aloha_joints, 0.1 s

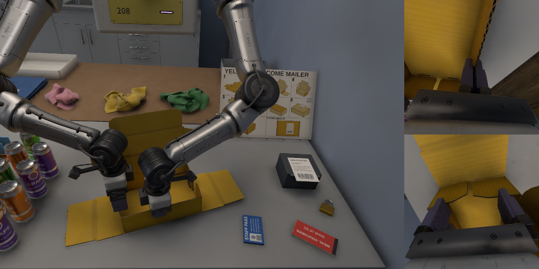R joints 46 29 -90 96 48 -75 -28, 395 -98 83, -1 0 -100, -98 -19 1, 85. L joints 48 13 -89 75 52 -72 -11, 452 14 63, 0 -1 -100, 98 20 -1, 2. Torso joints 545. Base. Camera 907 42 664, -80 14 -59, 14 99 6
[0.832, 0.231, -1.552, 1.316, 0.900, -1.254, -0.184, 0.03, 0.795, 0.501, -1.568, 1.678, 0.844, -1.302, -0.485, 0.90, 0.545, 0.000, 0.000, 0.000]

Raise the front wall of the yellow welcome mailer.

[0.832, 0.229, -1.557, 1.318, 0.900, -1.262, -0.185, 0.16, 0.786, 0.504, -1.573, 1.675, 0.832, -1.293, -0.482, 0.85, 0.544, 0.000, 0.000, 0.000]
